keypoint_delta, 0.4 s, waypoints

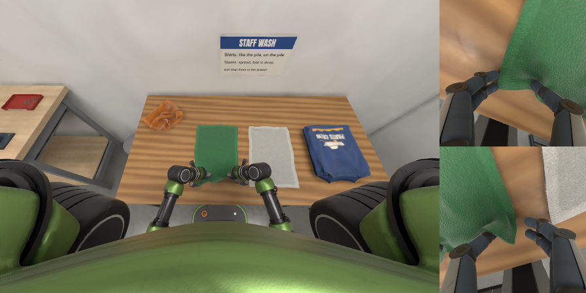R 97 812 204, 0 100 0, 95 0 -31, 40, tips 0 -29 146, 12 28 147, -12 28 147. L -108 823 202, -2 100 -1, 91 2 41, 53, tips 0 38 145, 12 -31 146, -12 -31 146. Base. Head 0 63. Camera 1664, 0 89 45, 100 0 0

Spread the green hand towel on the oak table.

R525505495496500501504500499t500500500i500500500m500500500 L500480500489500495511500505t500495500i500500500m500499500 B500501500
